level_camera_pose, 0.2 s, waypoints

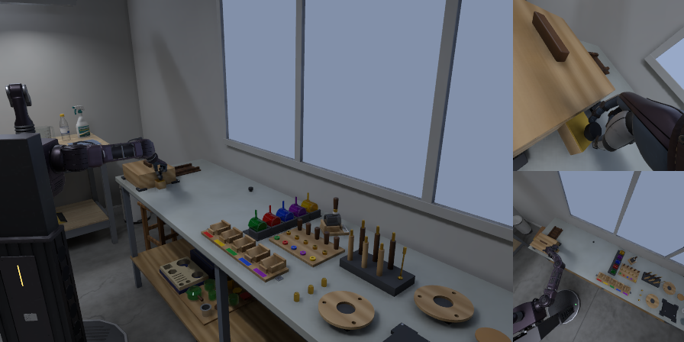R -556 657 1972, 0 100 0, 54 0 84, 6, tips 1 26 104, 24 50 105, 5 38 58, -8 34 53, -18 34 47. Base. Camera 732, -1 31 95, 100 2 0
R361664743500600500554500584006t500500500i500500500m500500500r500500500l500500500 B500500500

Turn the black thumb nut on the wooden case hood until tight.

R361664743500600499554500584000t513512497i493489495
